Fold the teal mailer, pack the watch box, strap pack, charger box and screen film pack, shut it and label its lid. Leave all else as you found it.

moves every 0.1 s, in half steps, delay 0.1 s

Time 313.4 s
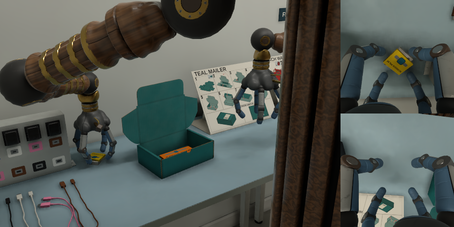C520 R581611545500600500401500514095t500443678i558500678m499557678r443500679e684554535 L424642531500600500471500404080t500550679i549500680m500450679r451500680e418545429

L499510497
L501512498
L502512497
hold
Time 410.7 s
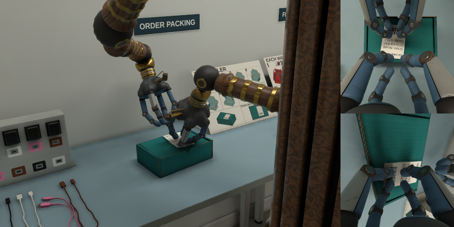C520 R508625526472588538520466592028t500477678i524500679m500524679r476500679e620574450 L490615547529587460480464409030t500524678i525500679m500475679r475500679e464520477

R506508485500472500500t500488505
R506508485501478498500r493500503
hold
R501508494498498499500r494498503
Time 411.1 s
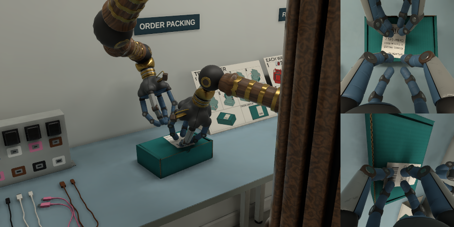C520 R509625525467588535507465594028t500476679i524500679m500524679r475502679e622574448 L490615547529587460480464409030t500524678i525500679m500475679r475500679e463520477

Rt500489504
Rr495497502
R503508495 L497498496503498499500
R504508497498502499500t500490504 L486498488513492493500
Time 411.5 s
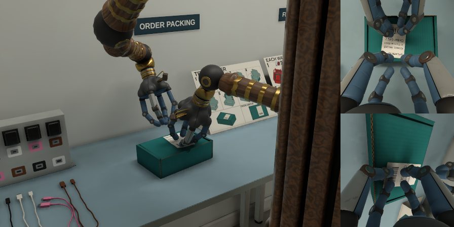C520 R509625525467588534507466594029t500476679i524500679m500524679r475502679e622574448 L490615547530587460480465409030t500524678i525500679m500475679r475500679e464520477

R506508501497504496500r495497502 L474498477520488488500
R506510501495504493500t500492503r496497502 L466498470525486484500
R508510502495506493500 L469498469527486485500
R509512505493506492500 L472500468528488486500
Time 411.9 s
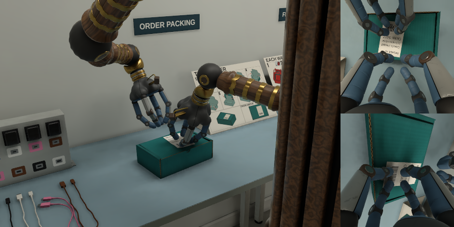C520 R509624525469589533508468594031t500474679i524500679m500524679r475500680e621574450 L485615543540589477486481403030t500524678i525500679m500475679r475500679e451526461

R510512506493506492500t500494502r497498501 L476500469528488486500e462542395
R512512507491508491500t500495502 L479500468528490486500
R513512505490508490500t500497502 L484500466529490489500
R509512505490508490500t500498501i499500499m500499499r500499500 L488502464530490491500
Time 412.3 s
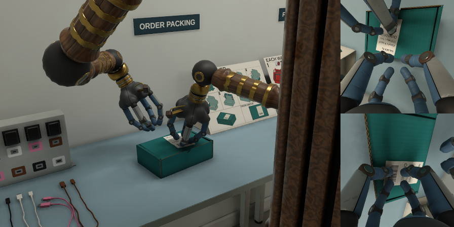C520 R510625526475593529512474596032t500473679i524500679m500524679r475499679e617574454 L480615537549587500493504400030t500524678i525500679m500475679r475500679e443536437

R507512504488508489500t500504498i494500497m500494497r506501497 L490502460530492491500
R506510506484508487500t500507497i490500495m500489495r511501495 L491504458530494491500
R506510506483510486500t500508496i488500494m500488494r513501493 L494506458532496492500
R503506506481512485500t500506497i489500495m500489495r511501494 L494506458532498492500
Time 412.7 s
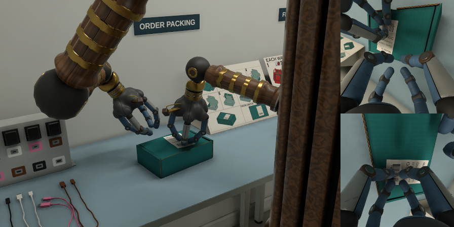C520 R511626527485597520517483597018t500480676i517500675m500517676r483500676e613574461 L477616529553581523500527404030t500524678i525500679m500475679r475500679e446547412

R502502505479510484500t500495504i509500504m500509504r491500504 L496508457532498492500e547538412
R501500503476510485500t500492505r488500506 L500524463526498494500
R501500503478512486500 L503538470521500496500
R502504501485508490500t500493504 L504536484513500498500
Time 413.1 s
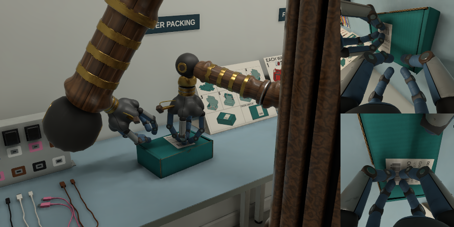C520 R511627527497600505524496597022t500480677i521500677m500521677r479500677e605572473 L476620522557571541503548412030t500524678i525500679m500475679r475500679e457557392

R502508501t500493503 L503524495
R497508510t500494503i502500502 L503514499
R491508520t500494503i503501502m500502502 L501504498
R486508529t500495503m500503502 Lt500502501
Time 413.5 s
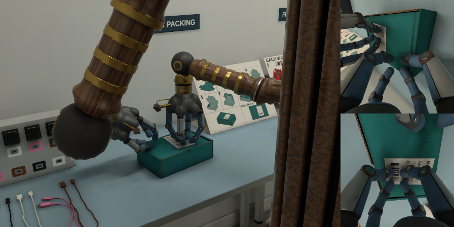C520 R510626529500600500526500597028t500476679i522499678m500523678r476500679e600570479 L477624520557569544504552414028t500523678i525500679m500475679r477498678e462559389

R486510529t500496502i504501502 Lr498502501
R491512520502500501500 Lt500503502
R498512508 Lr498503501
Rt500498501i504501502 Lr497503502
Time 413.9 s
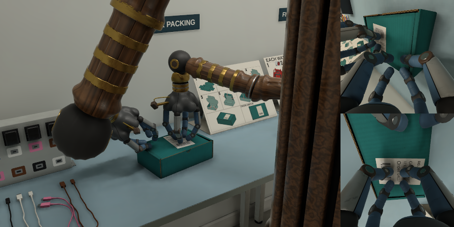C520 R508626533500600499525501597029t500474680i523500678m499523678r476500679e598569482 L477624520557569544504551414028t500523678i525500679m500475679r477498678e462559389

Rt500499501m500503502 Lt500504502
R499512506m500504502 Lr497503502
R488512525i505501502m501504502 Lt500505502
R479512546t500500501 Lr496504501
R480514548503502499500t500501500 Lt500505502r496504501
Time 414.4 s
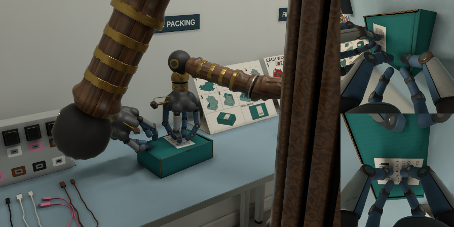C520 R506626534500600500525500597029t500474680i523500679m499523679r476500679e596569484 L477624520557569544504552414028t500523678i525500679m500475679r477499679e461559389

R487512536m502505502 Lt500505502
R494502515t500501500 Lr495504502
R500490496
R505486475i505501502m501505502 Lt500506503
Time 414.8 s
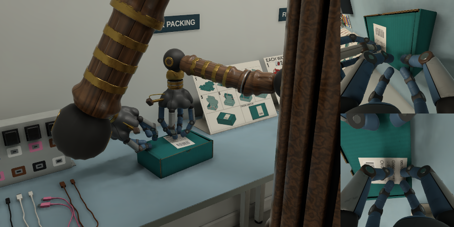C520 R503626541500600500526500597029t500475680i524500679m500523679r476500679e592566490 L477624520557569544504551414029t500524678i525500679m500475679r477500678e461559389

R508488452t500501499i499500500m500499500
R515494428i497500499m499497499 Lr494503502
R517498420 Lr494503502
R512504441i498499499
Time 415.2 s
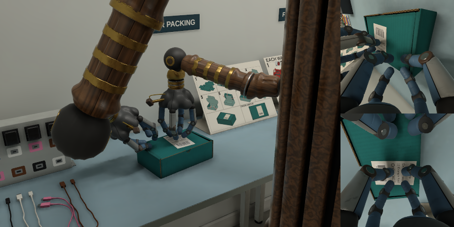C520 R504624532500600501526499597030t500476679i526501680m501526680r476500679e596569483 L477624520557569544504551414029t500524679i525500679m500475679r476500678e461559389

R507510472m500499499 Lt500506502
R503518490
R503522499 Lr494503503
R501514503
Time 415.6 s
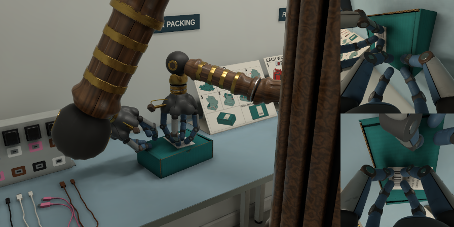C520 R506626524500600501526499597028t500476679i523500678m500524679r476500679e599570478 L477624520557569544504551414030t500524679i525500679m500475679r476501678e461559389

R500512504i501501501
R494512515m501501501 Lr493502503
R489512528
R482510540t500499501i503502502
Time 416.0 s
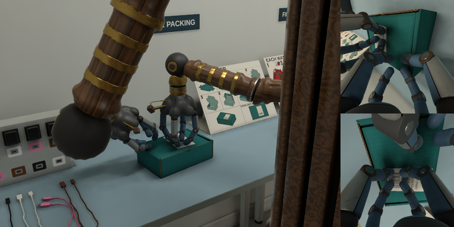C520 R505627525500600501526499597025t500477678i521499678m499522678r476499678e598570479 L477623520557569544504552414030t500525679i525500679m500475679r476500679e461559389

R477510549i504502502m501504502r500502501
R472512555i505502503
R472512555i506502503m502505503
R483512539t500498501i507502503m502506503r499502501
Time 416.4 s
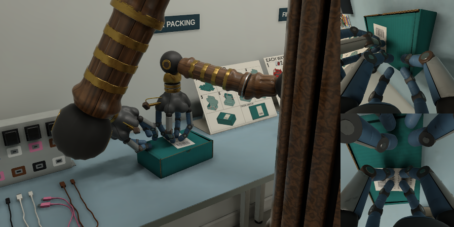C520 R499626535500600500525500597024t500477678i521500677m499521678r477499678e590566489 L477624520557569544504552414030t500525679i525500679m500475679r476500679e461559389

hold
Rt500498501i508501503m502507503
Rr498502501
R503510502t500495502i511501504m502511504r495502501 L502502501t500508502i503500499m500497500r490503502
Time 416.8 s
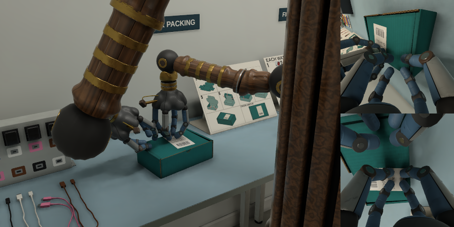C520 R497626538500600500526500597025t500476678i522500678m500521678r477500679e589565490 L477624520557569544504551414030t500525679i525500679m500475679r476500679e461559389

R505492503t500488501i518501503m501518503r488502501 L498484499t500515502i508500500m500492500r483502502
R507468504t500480501i526501502m501525502r481501500 L494464494499502502500t500522502i514500500m500486500r475502501
R523446504503496504500t500482500i525500500m500525500r482499500 L488448484495502504500t500521499i517500500m500483500r474500499
R543436501503490506500i511499499m499511499 L485442473492502510500t500508498i513500500r490499498
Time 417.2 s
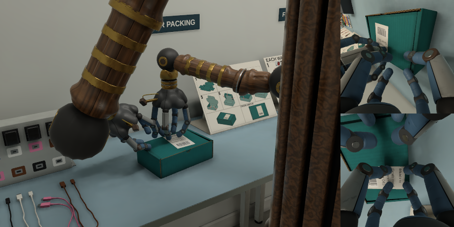C520 R498622539500600501525499597059t500461680i541501680m501540680r464501679e591566489 L475619520557570543503551414057t500542681i534500679m500466679r458502680e459558387

R568436501505486507500t500497499i501499499m499502499r494499500 L479440459488500518500t500500498i508500500m500492500r500498499
R585438508509484509500i496499499m499496499 L474442451482500524500t500496499r506498500e447460480
R590448511508488511500 L467450448481500526500t500497500e443456482
R590458516506494510500 L466458447480502523500
